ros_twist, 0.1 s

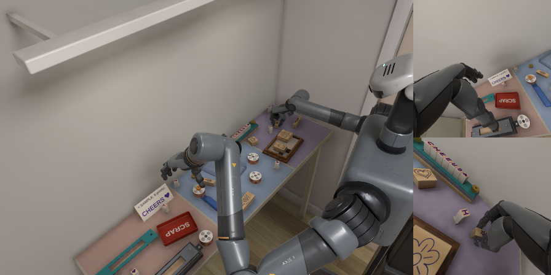R 549 -538 31, 0 0 -100, 100 -10 0, 7, tips 17 29 123, 25 60 125, 6 44 75, -13 40 66. L 555 244 361, 0 0 -100, -100 0 0, 96, tips 17 13 122, 29 -106 123, 6 -107 125, -18 -107 121. Base. Camera 108 711 1077, 45 -60 -66, -84 -54 -8

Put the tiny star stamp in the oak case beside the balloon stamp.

right_twist: {linear: {x: 0.001, y: 0.000, z: 0.029}, angular: {x: 0.00, y: 0.00, z: 0.00}}
right_gripper: {position: 0.000}
right_thumb: {thumb_x: -0.001, thumb_y: 0.035, thumb_z: -0.007}
right_index: {index_x: -0.005, index_y: -0.029, index_z: -0.008}
right_middle: {middle_x: 0.000, middle_y: 0.000, middle_z: -0.010}
right_ring: {ring_x: 0.000, ring_y: 0.000, ring_z: 0.000}
left_twist: {linear: {x: 0.000, y: 0.000, z: 0.000}, angular: {x: 0.00, y: 0.00, z: 0.00}}
left_gripper: {position: 0.096}
left_thumb: {thumb_x: 0.000, thumb_y: 0.000, thumb_z: 0.000}
left_index: {index_x: 0.000, index_y: 0.000, index_z: 0.000}
left_middle: {middle_x: 0.000, middle_y: 0.000, middle_z: 0.000}
left_ring: {ring_x: 0.000, ring_y: 0.000, ring_z: 0.000}
cmd_vel: {linear: {x: 0.000, y: 0.000}, angular: {z: 0.00}}
